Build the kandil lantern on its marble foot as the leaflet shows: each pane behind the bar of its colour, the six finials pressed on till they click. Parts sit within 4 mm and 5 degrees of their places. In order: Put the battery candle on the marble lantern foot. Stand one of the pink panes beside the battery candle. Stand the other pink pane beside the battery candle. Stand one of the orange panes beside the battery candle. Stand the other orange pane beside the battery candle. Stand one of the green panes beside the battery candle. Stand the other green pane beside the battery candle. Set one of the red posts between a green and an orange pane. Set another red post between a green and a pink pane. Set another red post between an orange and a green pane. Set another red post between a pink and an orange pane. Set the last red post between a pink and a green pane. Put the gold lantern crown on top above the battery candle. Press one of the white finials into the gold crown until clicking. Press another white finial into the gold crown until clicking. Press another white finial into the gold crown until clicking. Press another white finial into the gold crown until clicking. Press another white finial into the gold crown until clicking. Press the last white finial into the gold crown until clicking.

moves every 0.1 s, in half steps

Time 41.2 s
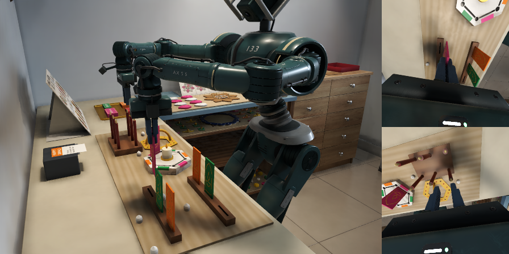C520 R434583553500600500460500592025e468536620 L472584453499600499597501526003e540535423

L524484554501538498500
L524488554501536498500
L523490552500536500500
L524490550500538500500e493492506
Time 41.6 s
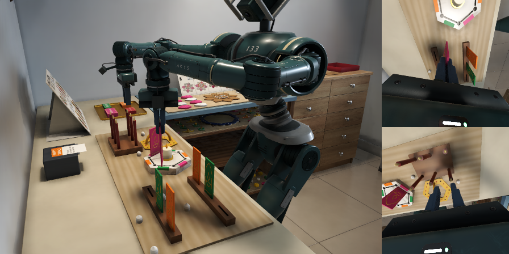C520 R434583553500600500460500592025e468536620 L477581464499600499600501499003e539534423

L522492549501538498500e493492506
L522492549501536498500e490494509
L523492552500536500500e489492510
L524492554500536500500
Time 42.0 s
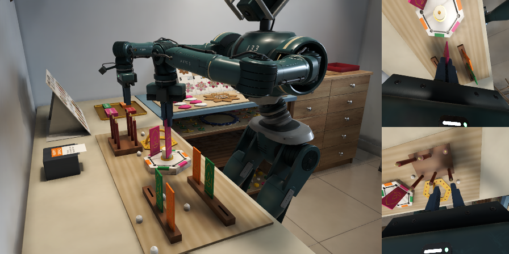C520 R434583553500600500460500592025e468536620 L481579474499600499596500472003e537533425

L524496554500538500500
L523500552500536500500
L523514547500534500500
L520526544501530498500
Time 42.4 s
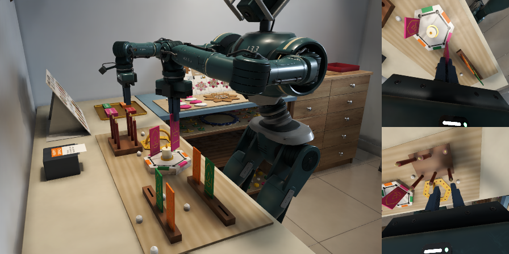C520 R434583553500600500460500592025e468536620 L486579485499600498585500448003e533533428

L514546532501518498500
L508560521
L505552509
L501536503
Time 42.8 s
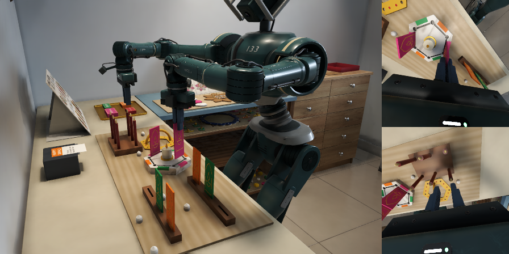C520 R434583553500600500460500592025e468536620 L488590490500600499581499441003e531538430

L500518500
L500508500
hold
hold
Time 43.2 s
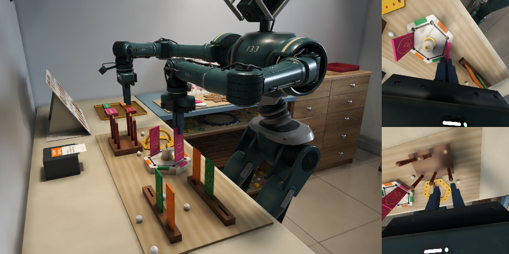C520 R434583553500600500460500592025e468536620 L488592490499600499581500441003e531540430

hold
L500504500
L500508500
L500512500
L499512502
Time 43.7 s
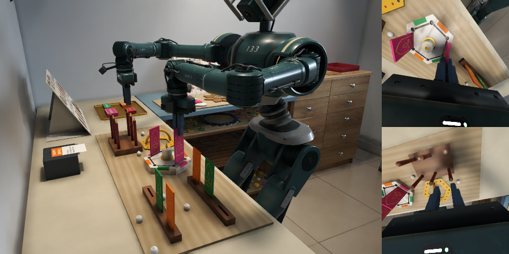C520 R434583553500600500460500592025e468536620 L488593490500600499581500441003e531541430

L499512502
L500516500
L500522500
L500524500
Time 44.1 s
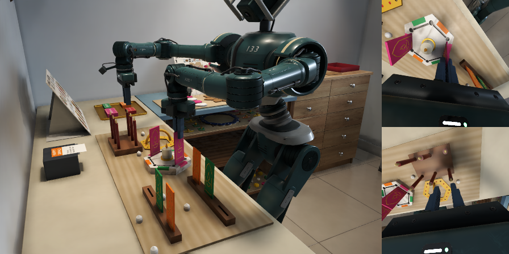C520 R434583553500600500460500592025e468536620 L488597491500600499581500441003e531542430

L500516500
hold
hold
L500500500499500502511
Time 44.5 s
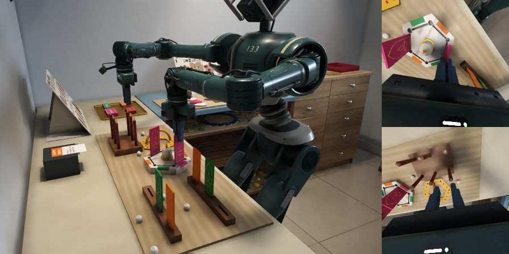C520 R434583553500600500460500592025e468536620 L488599491500600499581500441003e531544430

hold
hold
hold
L500496500500500500512
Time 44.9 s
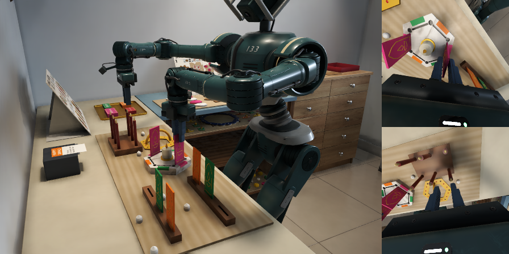C520 R434583553500600500460500592025e468536620 L488599491499600498581500441018e532544430

L501480498
L501460494
L498440475500494500500e514464484
Re500502500 L498432451501486498500e527460473
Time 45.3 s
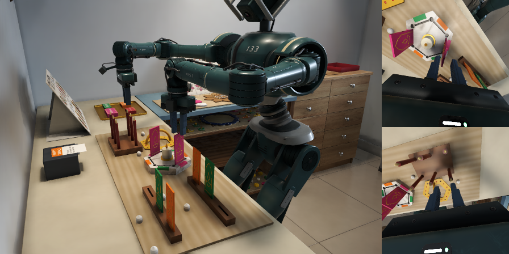C520 R434583553500600500460501592025e468536620 L488590487499600498583500444026e533539429

L495442421501476498500e546468459
Re499498497 L495464402500468500500
L496480395500464500500
L496486400500464500500
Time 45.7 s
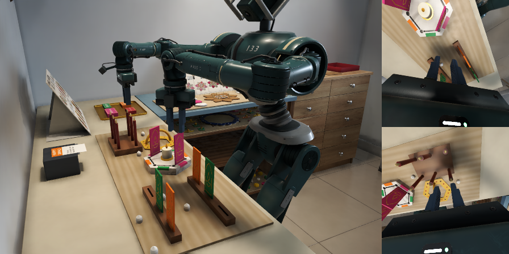C520 R434583553500600500460500592025e468536620 L487582467499600499593500464026e543535420

L496490404500464500500
L494490404500462500500
L496490404500462500500
L496490406500462500500
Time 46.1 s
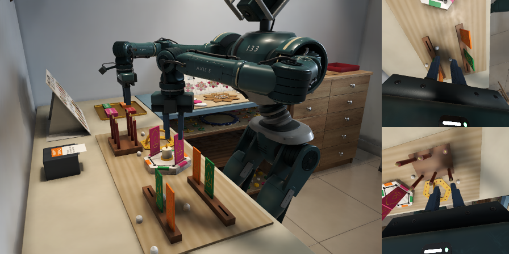C520 R434583553500600500460500592025e468536620 L487580447499600500600500491026e553535415

L496490406498462499500
L496490406498462499500
L495490402500462500500e521490492
L495490397500462500500
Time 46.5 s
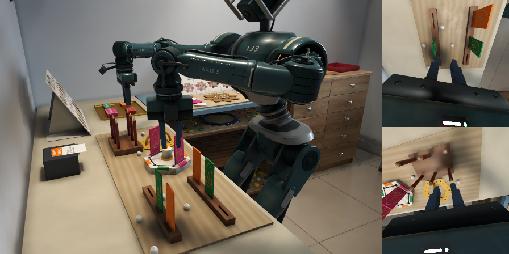C520 R434583553500600500460500592025e468536620 L486578427500600500598500519026e558534412

L495498397499464502500
L495510402499466502500
L497536418500474500500
L498556445498486499500
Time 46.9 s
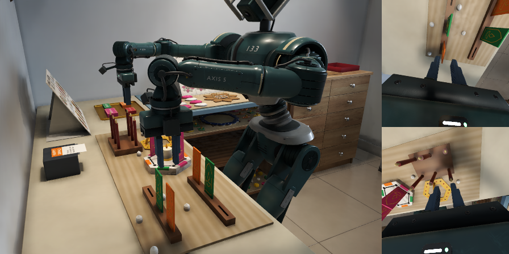C520 R434583553500600500460500592025e468536620 L485583408500600500592500539026e560535412

L500560471498494499500
L500548491
L500528500
hold
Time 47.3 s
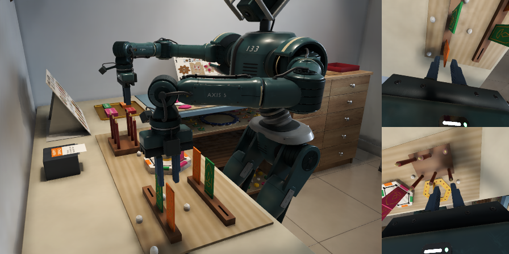C520 R434583553500600500460500592025e468536620 L485591406500600500591500541026e560539412

hold
hold
L500512500500500500491
L500526500
L500538500
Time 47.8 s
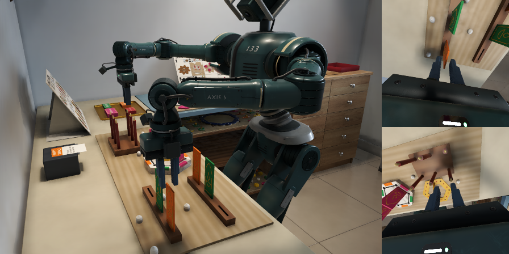C520 R434583553500600500460500592025e468536620 L485593406500600500591500541017e560540412

L500540500e500506500
L500532500e502506501
L500520500e500504500
L500510500
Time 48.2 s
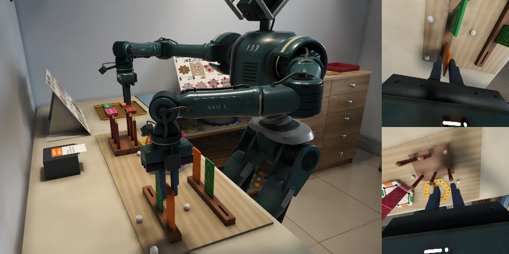C520 R434583553500600500460500592025e468536620 L485600406500600500591500541017e560542412

hold
L500498500
L500500500500500500483
hold
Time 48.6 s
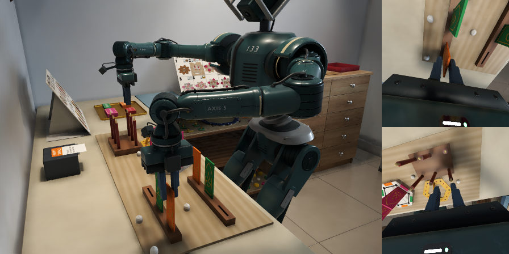C520 R434583553500600500460500592025e468536620 L485600406500600500591500541017e560542412

hold
hold
hold
hold
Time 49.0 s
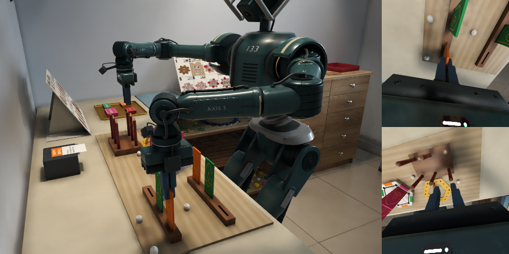C520 R434583553500600500460500592025e468536620 L485600406500600500591500541003e560542412

L500482500
L500460500
L500432500
L500414500
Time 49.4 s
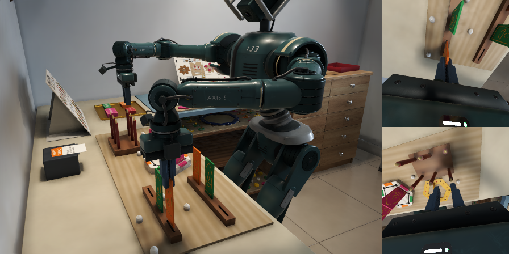C520 R434583553500600500460500592025e468536620 L485590406500600499591500541003e560539412

L500396500
L498392505
L492398527e487454510
L486410553
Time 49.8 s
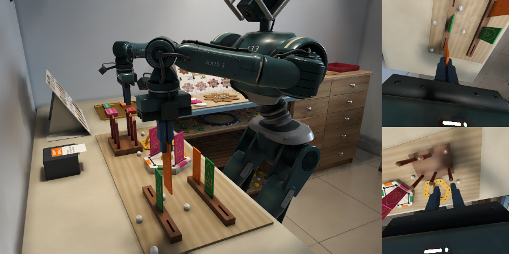C520 R434583553500600500460500592025e468536620 L484569409500600500591500541003e558531413

L480440579
L476470599
L475498607
L473510611
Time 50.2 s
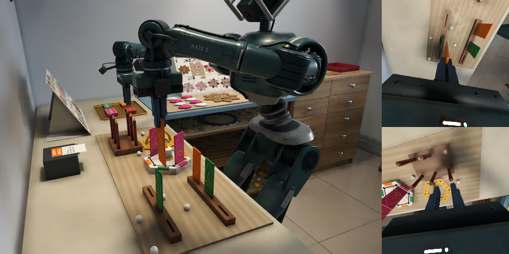C520 R434583553500600500460500592025e468536620 L479564430500600499591500541003e551527416

L474518609e459498523
L474522609
L474522609
L474522609
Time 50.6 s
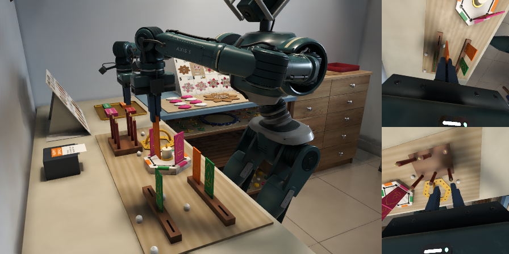C520 R434583553500600500460500592025e468536620 L474568453500600499591500541003e542528422

L473522611
L474522609
L474522609e446500553
L475524607
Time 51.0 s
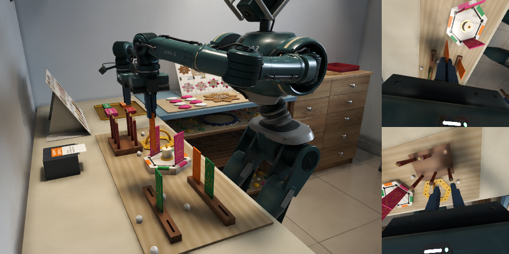C520 R434583553500600500460500592025e468536620 L468572475500600499591500541003e530529432

L475536601
L479554591
L485568563
L491574535
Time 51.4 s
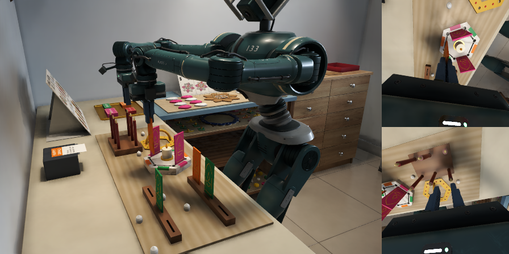C520 R434583554500600500460500592025e468536620 L464584492500600499591500541003e521534443

L496562514
L498542504
L502520501
Le501496498
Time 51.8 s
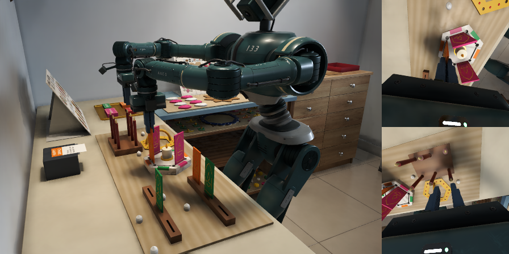C520 R434583553500600500460500592025e468536620 L464592493500600500591500541003e520539444

hold
hold
L498500499
hold
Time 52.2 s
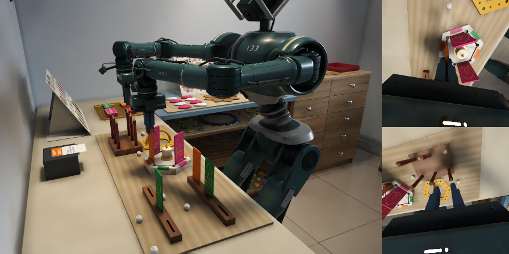C520 R434583553500600500460500592025e468536620 L463592493500600500591500541003e520538444

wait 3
L500502500
L500508500
L500514500
L500518500
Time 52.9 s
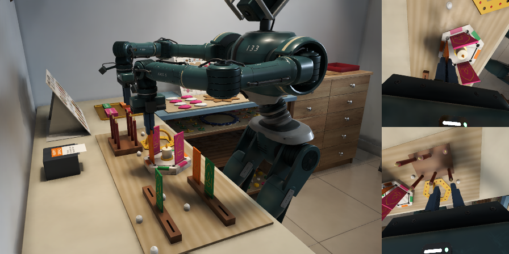C520 R434583553500600500460500592025e468536620 L463593493500600500591500541003e520539444

L500522500
L500524500
L500516500
hold
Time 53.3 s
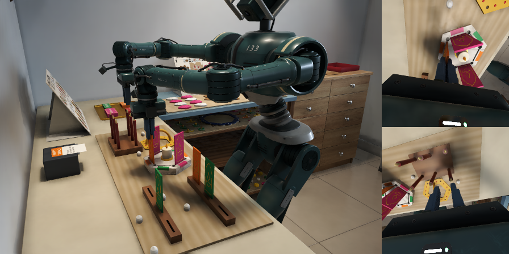C520 R434583553500600500460500592025e468536620 L463598493500600500591500541003e520541444

hold
hold
L500502500500500500511
hold
hold
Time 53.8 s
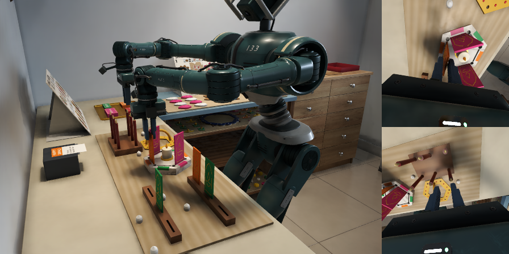C520 R434583553500600500460500592025e468536620 L463598493500600499591500541014e520541444

hold
L500496500499500502508
L500482500
L502462496500500500500
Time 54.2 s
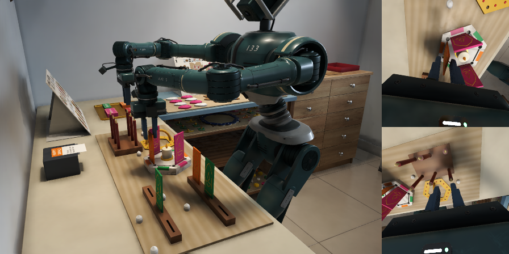C520 R434583553500600500460500592025e468536620 L463597493500600499591501541022e520541444

L515442485
L532430473
L551440455e539468447
L564456443500500500504e552474436
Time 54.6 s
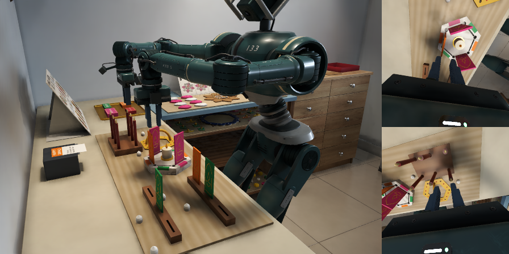C520 R434583553500600499460501592025e468536620 L470584488500600499591501541022e525535437

L575472435e567484427
L577480434
L578486432
L578488432
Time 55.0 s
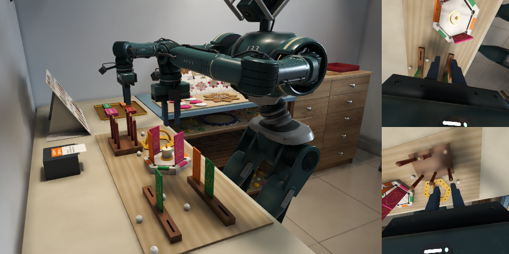C520 R434583553500600499460501592025e468536620 L486579474499600499591501541026e540533423

L575498435501500498500
L574512436
L557536451
L536554468
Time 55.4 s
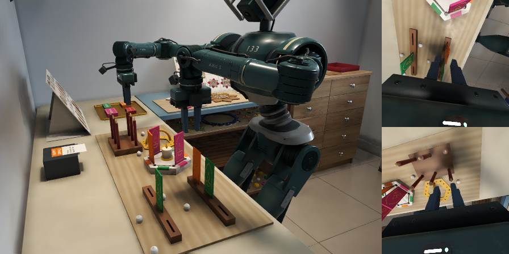C520 R434583553500600500460500592025e468536620 L500581461499600500591501541026e557535413

L517556486e521518492
L506544496
L502524501
L500508500
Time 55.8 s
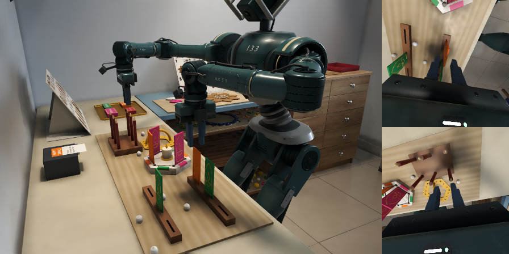C520 R434583553500600500460500592025e468536620 L502591460500600499591501541026e560538412

hold
hold
L498514499500500500492
L498528499
L500540500
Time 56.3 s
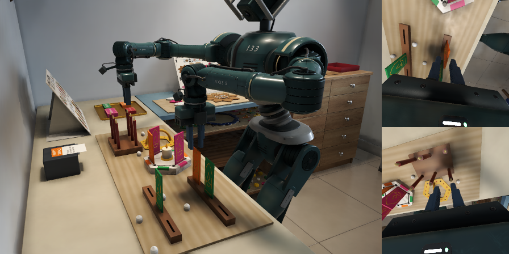C520 R434583553500600500460500592025e468536620 L502593460500600500591501541018e560540412

L500540500
L499534502
L500524500
L500512500
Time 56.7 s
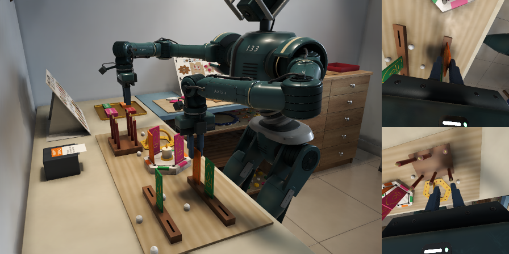C520 R434583553500600500460500592025e468536620 L502600460500600499591501541018e560543412

hold
hold
L500500500500500500482
hold
hold
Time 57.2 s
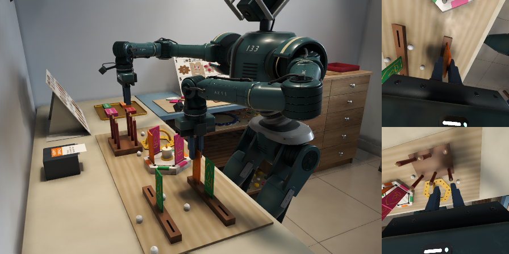C520 R434583553500600500460500592025e468536620 L502601460500600499591501541009e560543412

hold
hold
hold
hold
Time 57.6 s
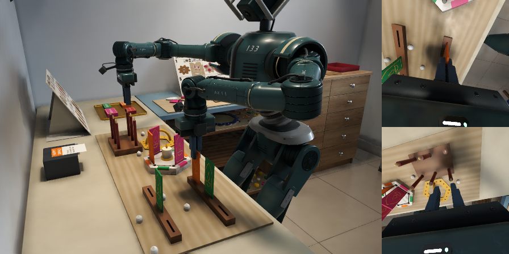C520 R434583553500600500460500592025e468536620 L502601460500600499591501541003e560543412

hold
L500480500
L500458500
L498432504
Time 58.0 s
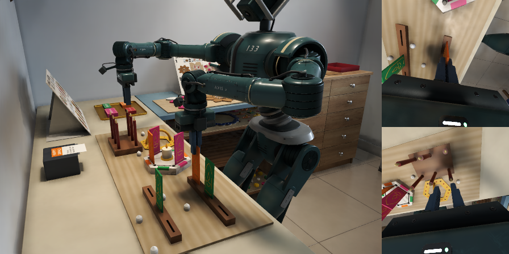C520 R434583553500600500460500592025e468536620 L502595460500600499591501541003e560542412

Re500502500 L498414510e489458504
L493402525
L487402545
L482412564
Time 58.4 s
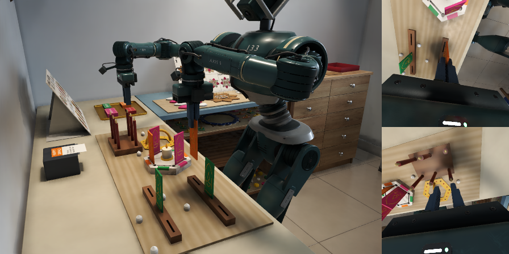C520 R434583553500600500460500592025e468536620 L500575466499600499591501541003e555533414

L478424580
L475436592e424456554
L472448597e424456563
L472462603500500500500e425464570
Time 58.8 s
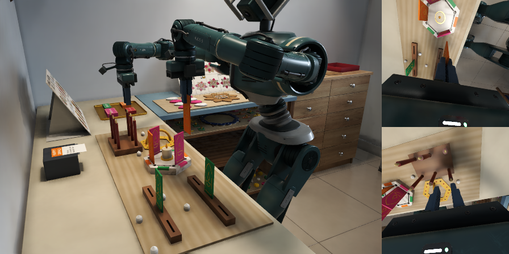C520 R434583553500600500460500592025e468537620 L495562486500600499591500541003e539524425

L472480603e428478573
L475514592e441494564
L481550573
L489584541
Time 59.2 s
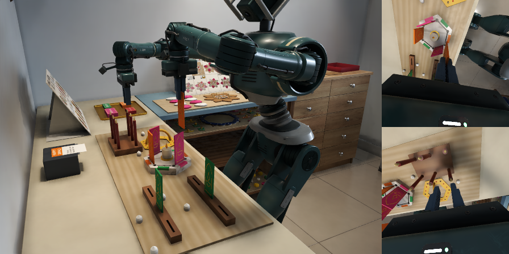C520 R434583554500600500460500592025e468537620 L490568504500600499591500541003e526522438

L495602517
L500606504
L502592501
L501568498
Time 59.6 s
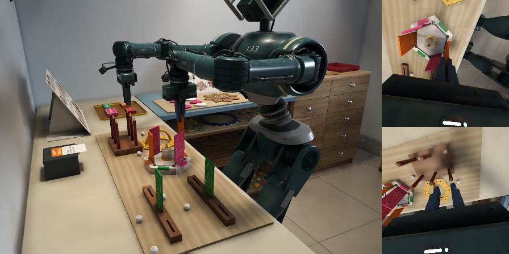C520 R434583553500600500460500592025e468537620 L490588505500600499591500541003e524533439

L501542498
L500520500
L500508500
hold
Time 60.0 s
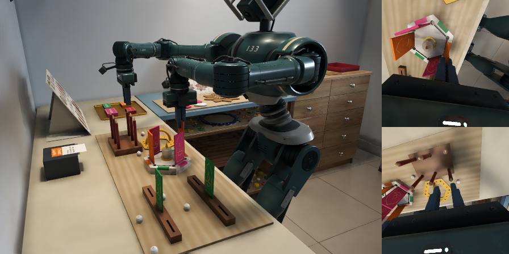C520 R434583553500600500460500592025e468537620 L490592505500600499591500541003e524536438

hold
hold
L500504500
L499510502
L499512502
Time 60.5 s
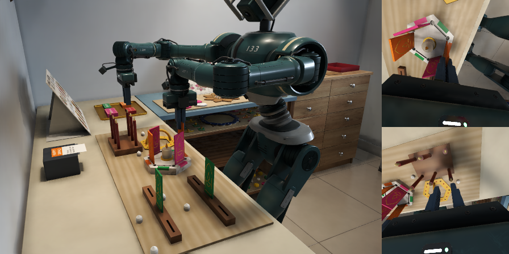C520 R434583553500600500460500592025e468537620 L489594505500600499591501541003e524537438

L500512500e500500500
L500514500e500498500
L500516500
L500522500
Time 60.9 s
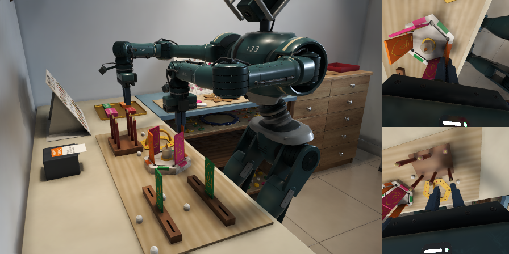C520 R434583553500600500460500592025e468537620 L489597505500600499591500541003e524537438

L502524501
L502516501
hold
L500500500
hold
L500500500500500500511
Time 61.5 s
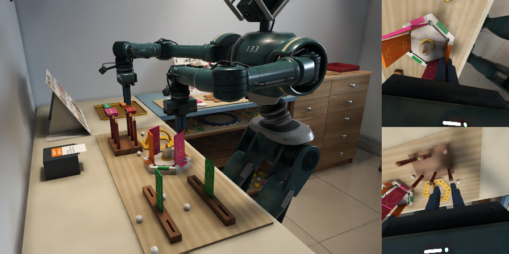C520 R434583553500600500460500592025e468537620 L490599505500600499591501541003e524539439

hold
hold
hold
L500496500500500500508
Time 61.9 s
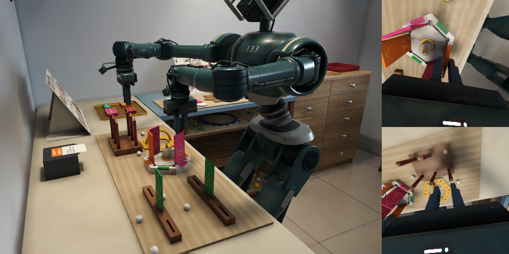C520 R434583553500600500460500592025e468537620 L490599505500600499591501541014e524539439

L498480499
L501460494
L507440475
L517430453
